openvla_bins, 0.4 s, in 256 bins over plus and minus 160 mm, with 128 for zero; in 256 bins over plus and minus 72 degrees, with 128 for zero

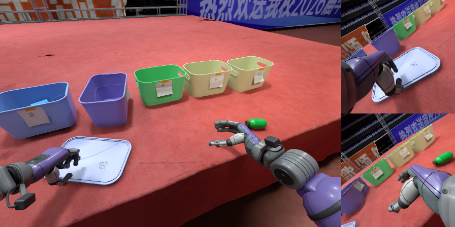R 156 69 519, -84 7 53, 40 -57 71, 80, tips 15 -1 124, 21 94 125, 4 94 125, -13 95 122. L -303 179 472, 11 62 78, -12 78 -61, 11, tips 17 -28 106, 18 -65 108, 6 -43 74, -10 -40 66. Camera 477, 0 -78 -63

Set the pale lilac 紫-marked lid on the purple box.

128 128 128 128 128 128 212 128 128 128 128 128 128 128 128 128 128 128 128 128 135 127 128 128 127 31 128 128 128 128 128 128 128 128 128 128 128 128
